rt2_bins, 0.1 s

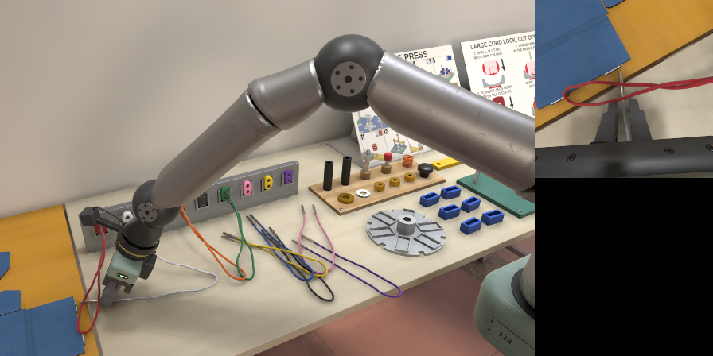R 635 -448 17, 45 -21 -87, -42 -91 0, 13. Camera 663 232 606, -40 -77 -49, -89 46 0

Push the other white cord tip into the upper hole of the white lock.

0 133 126 128 128 128 128 225
